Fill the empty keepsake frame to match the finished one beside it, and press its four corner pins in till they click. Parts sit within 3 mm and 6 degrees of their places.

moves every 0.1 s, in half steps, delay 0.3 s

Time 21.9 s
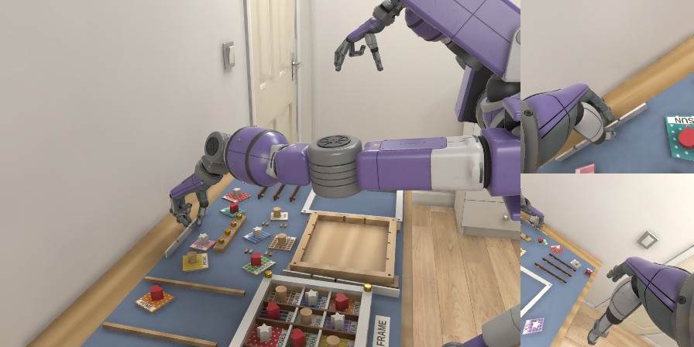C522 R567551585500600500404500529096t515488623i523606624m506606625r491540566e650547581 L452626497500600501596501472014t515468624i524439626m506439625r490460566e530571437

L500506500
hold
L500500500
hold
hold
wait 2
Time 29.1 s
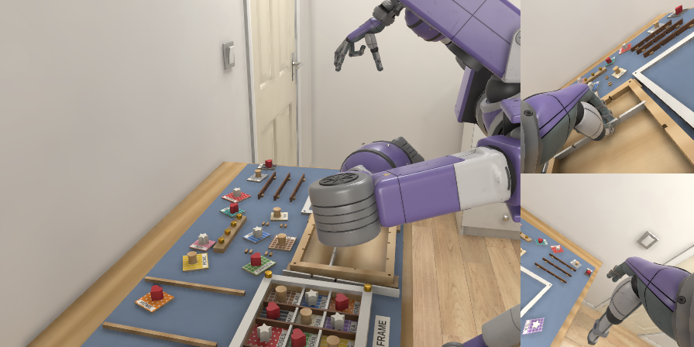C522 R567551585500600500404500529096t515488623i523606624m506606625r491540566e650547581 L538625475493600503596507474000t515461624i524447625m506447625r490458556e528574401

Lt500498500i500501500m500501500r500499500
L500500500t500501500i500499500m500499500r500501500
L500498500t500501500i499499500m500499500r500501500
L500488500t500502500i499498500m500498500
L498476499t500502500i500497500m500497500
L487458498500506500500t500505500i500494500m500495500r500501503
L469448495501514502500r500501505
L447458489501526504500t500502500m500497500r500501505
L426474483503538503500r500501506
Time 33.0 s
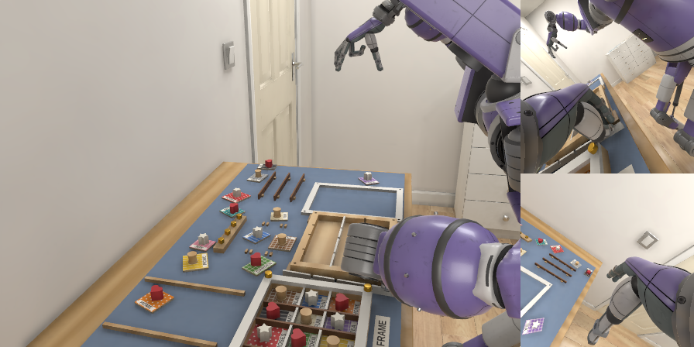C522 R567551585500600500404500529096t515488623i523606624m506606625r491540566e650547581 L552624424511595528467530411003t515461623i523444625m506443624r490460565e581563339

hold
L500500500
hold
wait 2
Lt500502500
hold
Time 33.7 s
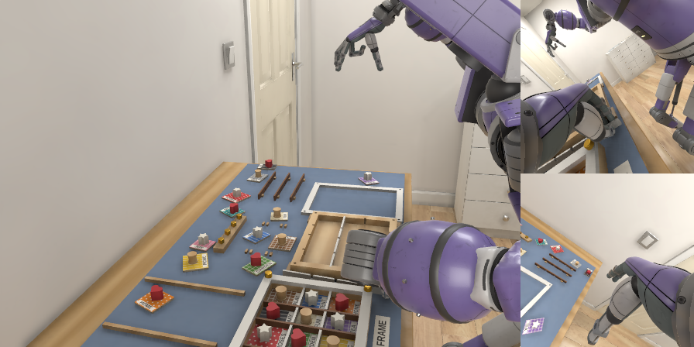C522 R567551585500600500404500529096t515488623i523605624m506606625r491540566e650547581 L552626424511595528467530411008t515465624i524442625m506442625r490460566e581563339

Ri500498501 Lt501500500m500501500
R495506497t500506501i500491501m500494500 Lt500496500i500505500m500505500
R489514491t500511501i500486501m500488500 L500500500500498500500m500505500
R475532480t500512501i501488500m500488500 Lt500495500i500505500m500505500
R460552470t500513500i501490500m500488500 L501502502t500498499i499501499m500501499
R445572458t500512500i500489500m500488500 Lt501491496i499504498m499504497r500500499
R437584450t500513500i500489500m500488500 Lt502483493i498507497m499508495r500500497
R431590446t500513500i500489500m501488500 L500494500t502480492i498509496m499509495
R429592446t500511500i500488500m501488500 L500482500t502482493r500500497
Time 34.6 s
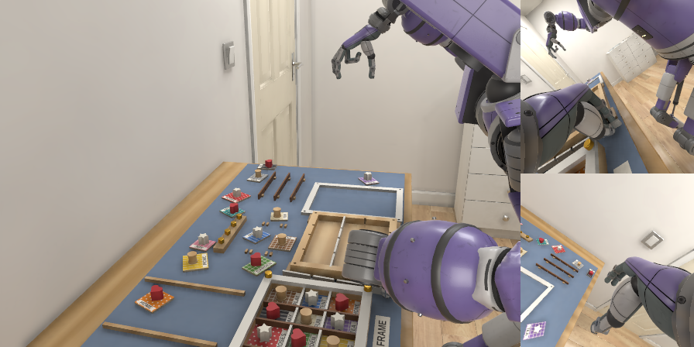C522 R561559581500600500404500529071t515504624i524588626m506591625r491540566e649547581 L552626424511595528468530410002t515462625i524446625m507446626r490460566e581563339

R429592446t500510500i500487500m500488500 L496464501500506500500r500500497
R429594444t500509500i500487500m500488500 L494446506500516500500i498508497
R429590446t500510500i500494500m500488500 L490440516499532498500r500500497
R429592444t500510500i500495500m500494500 L485444526498550499500
R429590446499498504500t500504500m500496500 L481462533497568497500r500499497
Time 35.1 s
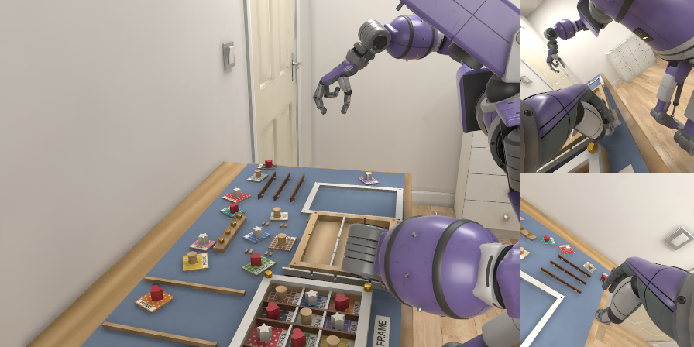C522 R544583567501600500404501529034t515521624i524568626m506571625r491540566e638534579 L551621424512595528465530411000t515460624i523447625m506446625r490460561e580563339

R429592446t500501500e390498481 L478482538497582497500
R435590453t500504499i499497499m500496499r500500499e394514482 L477494542497588497500e361514607
R444592459t500502500i500500499m500499500e402528482 L476498545498592499500r500499498e371510625
R460578472501500502500 L478500544496590499500e389504632
R479558486i500501500 L482502543496588499500
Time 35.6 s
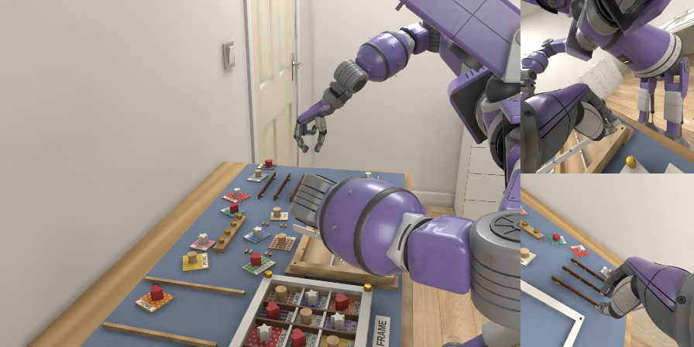C522 R526606553500600500404500528017t515530624i524561626m507562626r491540566e611529574 L548611431526595515424530442000t515460624i523446625m506447625r490459558e551566356

R490532495m500501500r500500501 L483508541496580501500
R498514499 L487520533496566501500e456504603
L492528523496546501500e473496575
L495528512498526501500e487494540
L499522502500512500500e494498516
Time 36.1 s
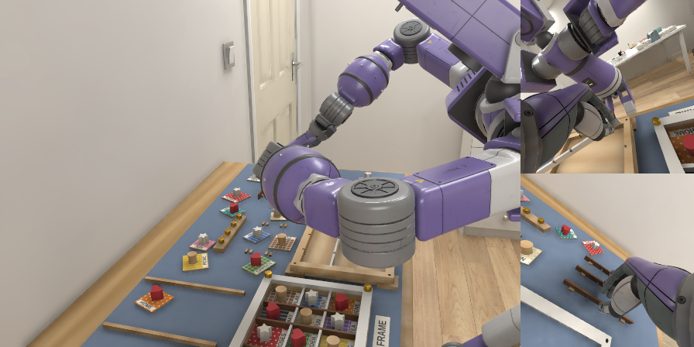C522 R519621548500600500404500528014t515532625i523561625m507561625r491540566e600534572 L542611441529595491405530509000t515460624i523446625m506447625r490458556e531568387

hold
hold
hold
L500500500501500504500
R500502500499500498500 L502504499503504518500
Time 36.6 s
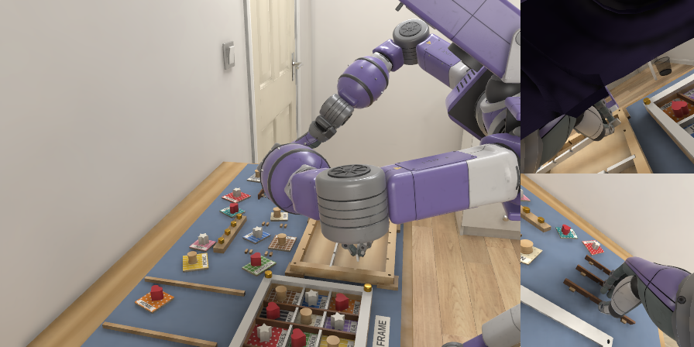C522 R519621548499600500404499528014t515532625i523561625m507561625r491540566e600534572 L542616443527595485408530525000t515460624i523446625m506447625r490458556e529567393

R499506498 L506508498507506529500
R499508498498500499500 L504508499507506523500
R498510501 L498506501503502511500
R498510501 L494504502
R500510500 L494506502502500499500
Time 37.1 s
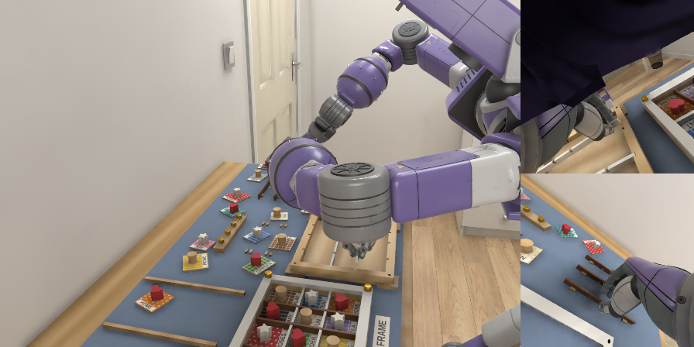C522 R519622548500600500404500528014t515532625i523561625m507561625r491540566e600535572 L542618443512598488406516529000t515460624i523446625m506447625r490458556e529566390

R502510499 L496506501
R502510499 L499508502504500499500t501482493m500508496r500499500
R500510500 L501508502
R498508501 L502508501504500499500
R500506500 L502508499504500499500
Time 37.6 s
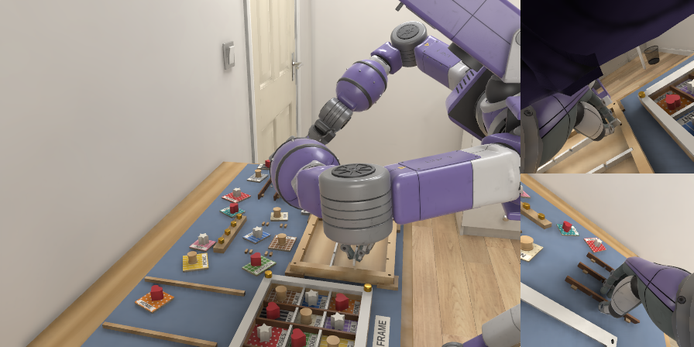C522 R519625548500600499404501528014t515532625i523561625m507561625r491540566e599536572 L541619443511599489406514530000t515460624i523446625m506446625r490458556e529567390

L500508500
L501504498502500499500
L502502499
L504504499
L504504499
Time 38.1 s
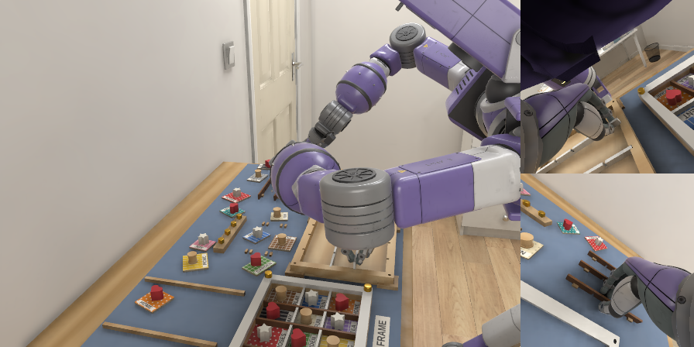C522 R519626548500600499404501528014t515532625i523561625m507561625r491540566e598537572 L541621444512599492406514530000t515460624i523446625m507446625r490457556e530568389

L503508497
L499512498502500499500
L500500500500500500500
hold
hold
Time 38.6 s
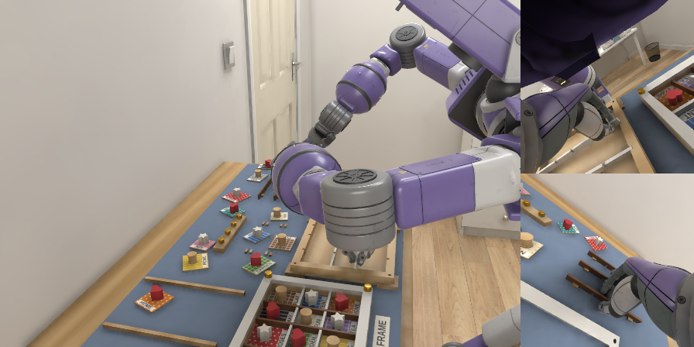C522 R519626548500600499404501528014t515532625i523561625m507561625r491540566e598537572 L541621443512599492406514530000t515460624i523446625m507446625r490457556e530568389

hold
hold
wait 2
L498498499500500494500
L496496499501498489500
L496498499502498491500
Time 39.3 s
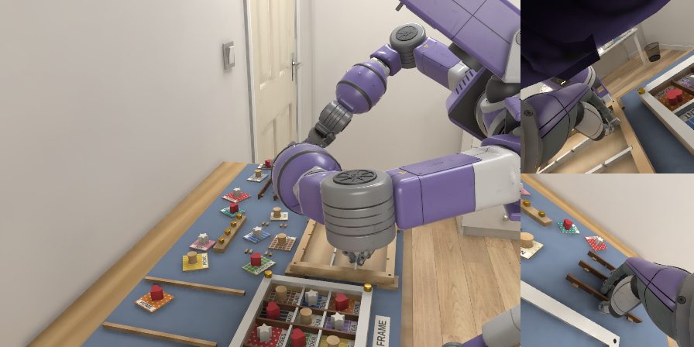C522 R519626548500600499404501528014t515532625i523561625m507561625r491540566e598537572 L541621443512599492406514530000t515460624i523446625m507446625r490457556e530568389

L498504501501500496500
hold
L501502498
L503502497
L504502499
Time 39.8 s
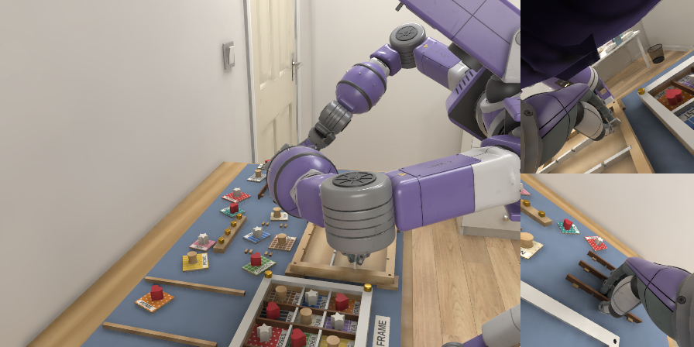C522 R519626548500600499404501528014t515532625i523561625m507561625r491540566e598537572 L541621443518598493406519529000t515460624i523446625m507446625r490457556e530569389

L504502499
L504504499
L502506499
L500510500502500499500
L499512498506500498500
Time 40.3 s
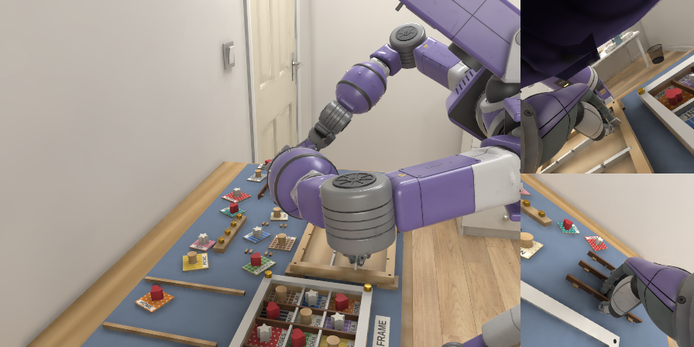C522 R519626548500600499404501528014t515532625i523561625m507561625r491540566e598537572 L541621443518598493406519529000t515460624i523446625m507446625r490457556e530569389

L499512496510500497500
L499510498508500498500
L500510500
L500510500
L500508500
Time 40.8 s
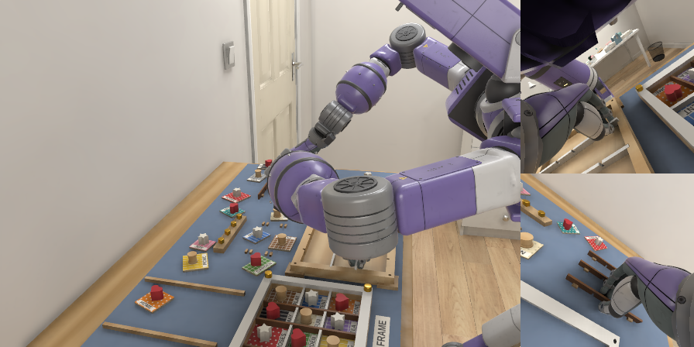C522 R519626548500600499404501528014t515532625i523561625m507561625r491540566e598537572 L541623443519598497407519530000t515460624i523446625m507446625r490457556e531571387

L500506500
hold
hold
L500500500
hold
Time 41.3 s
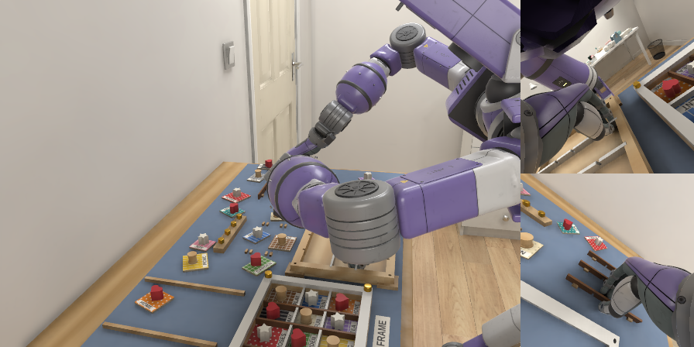C522 R519626548500600499404500528014t515532625i523561625m507561625r491540566e598537572 L541625443519598498407519530000t515460623i523446625m507446625r490457556e531572387

hold
hold
L500500500
hold
hold
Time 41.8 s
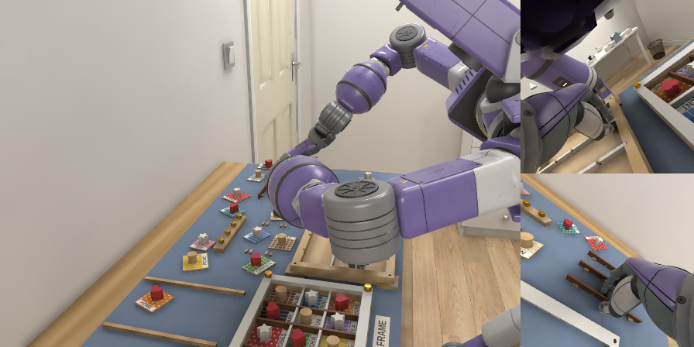C522 R519626548500600499404501528014t515532625i523561625m507561625r491540566e598537572 L541625443519598498407519530000t515460624i523446625m507446625r490457556e531572387

hold
Rt500503500i500499500m500497500 L500502500t501487495i499507497m499507497
Rt500506500i500496500m500495500 L500504500t500495498i500503499m500503499
Rm500495500 Lt500501500i500499500m500499500
Rt500505500i500496500m500494500 L500502500t500501500m500499500
Rt500505500i500496500m500494500 L500492500t500502500i499498500m500498500
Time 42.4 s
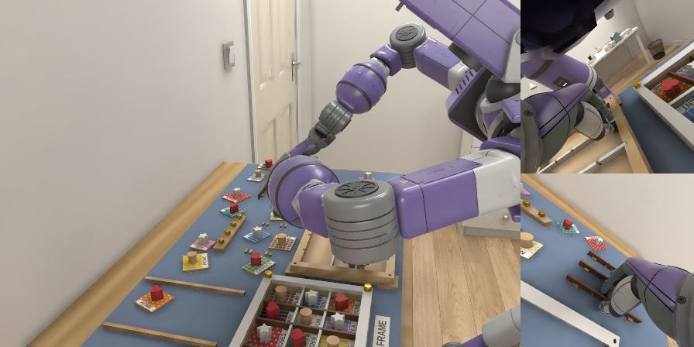C522 R519626548500600499404501528010t515535625i523560625m507559626r491540566e598537572 L541625443519598498407519530000t515460624i524446625m507446625r490457556e531572387

Rt500505500i500496501m500495500 L500478500t500503500i500498500m500498500
Rt500500499i500496500m500500499 L500456500501500504500t500504500i500496500m500496500
R500500500t500505499i500499500m499497499 L502442499501500510500t500503500m500496500r500500501
R500492500t501512496i499497498m499493497r500500498 L504444501501500518500r500502505
R501476498500498500500t502520493i498494497m499490496r500500497 L504456501501500525500t500502501i500499500r500501505
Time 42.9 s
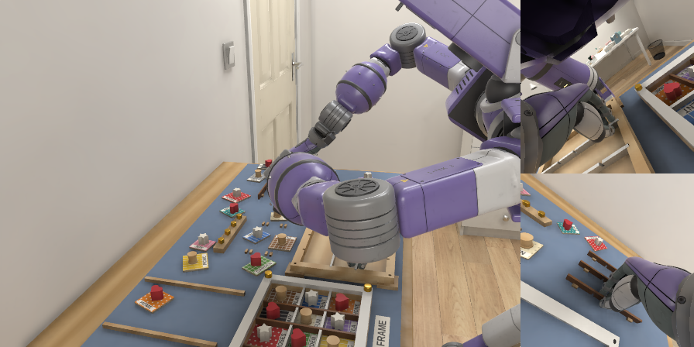C522 R519626548500600499404500528002t515538625i524554626m507554626r491540566e599537572 L541621443518598498406518530007t515464624i523442625m507442625r490457556e531570387

R505456488500492500500t502523491i498491496m499488494 L504474499503500522500r500501505e503470491
R509442474500484500500m499488493r500500497 L502490499503500516500r500501505
R520444448498466501500i498490496r500500497 Lr500501504
R529458424496450501500 L500500500t501500500r500501503
R539476402496434499500r500500497
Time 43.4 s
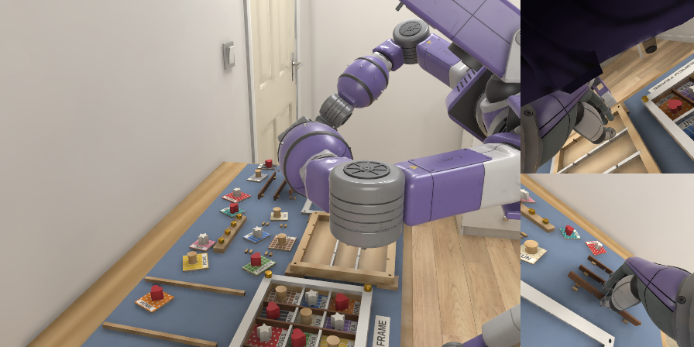C522 R520618545500600499403500523000t515540625i523554625m506553626r491540563e601532571 L541611443501600500405501531012t514467625i523440625m507440625r490459563e532563384

R542492391496428499500e499484490 Lr500500501
R544498382496424499500m498489494r500500497e488500495
R545500380496422499500e477506492
R544502382495422497500e466512491
R544502382495422497500r499501499
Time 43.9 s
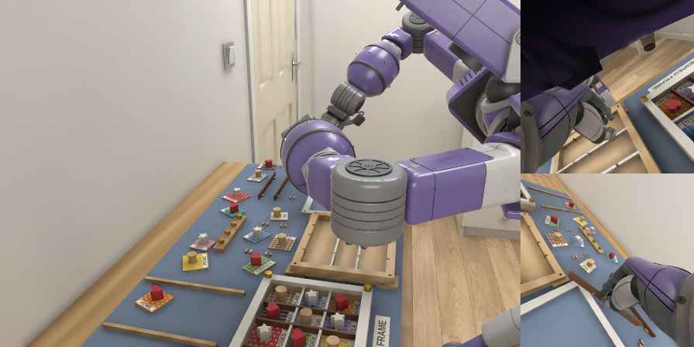C522 R530612521501600497405500468000t515540625i523554625m506553626r491540559e604527570 L541611443500600500405500531012t515467625i523440625m507440625r490460566e532563384

R545502380495420497500
R544504384497424497500
R540514398496434495500r500501499
R530522420497448497500e440564483
R520528448497466497500
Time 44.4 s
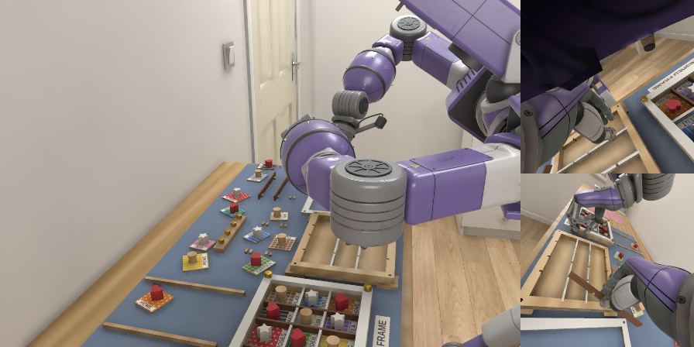C522 R541612491505600497447500415000t515540625i523554625m505553626r490541557e592534567 L541611443500600500405500531012t515467625i523440625m507440625r490460566e532563384

R510528472498482499500t501521491r500502499
R503518491
hold
R500500500500500500500
hold
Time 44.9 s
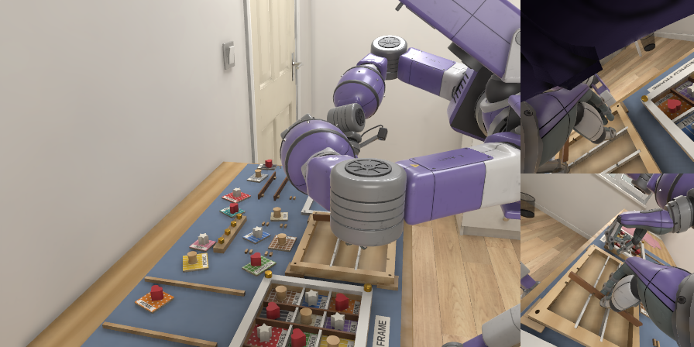C522 R546618479508600497472500404000t515540625i523554625m505553626r490543555e582543563 L541611443500600500405500531012t515467625i523440625m507440625r490460566e532563384

R500500500498498501500
R502504501492492502500
R502508501487486504500
R502508501
R501506498496496501500
R498504494
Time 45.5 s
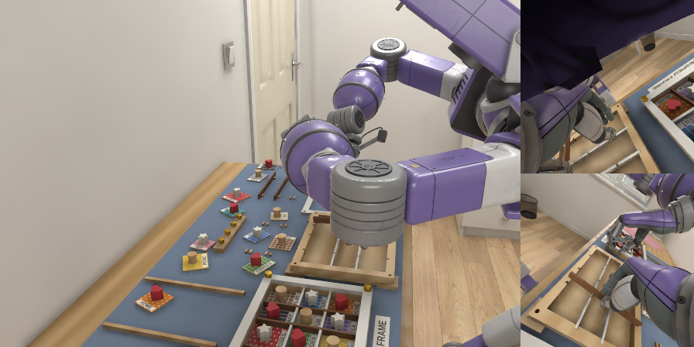C522 R546619479507600494475496403000t515540625i523554625m505553626r490544555e583548565 L541611443500600500405500531012t515467625i523440625m507440625r490460566e532563384

R498504494
R497504497501500502500
R498506499501500504500
R498506501502500506500
R500504500
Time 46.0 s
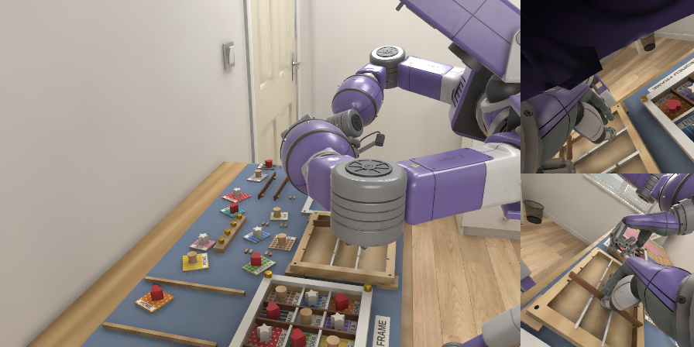C522 R546620478507599492478493403000t515540625i523555625m505553626r490544555e582549565 L541611443500600500405500531012t515467625i523440625m507440625r490460566e532563384

R500504500501500504500
R502504499501500504500
R502504501
R503504503t500521492
R501502504
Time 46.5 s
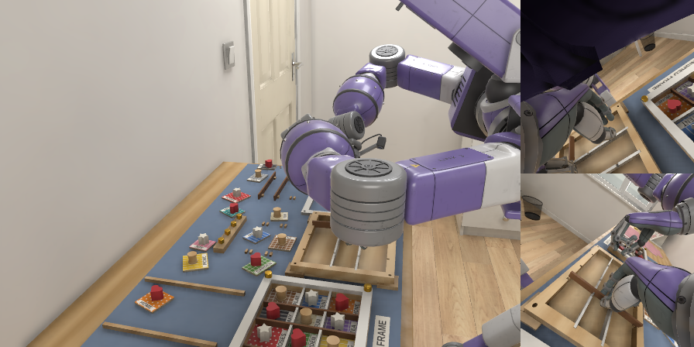C522 R545621478503600493479493403000t515540625i523555625m505553626r490544555e582548565 L541611443500600500405500531012t515467625i523440625m507440625r490460566e532563384

R501502504501500502500
R501504502
R500508500501500502500
R499510498501500502500
R499512498501500504500
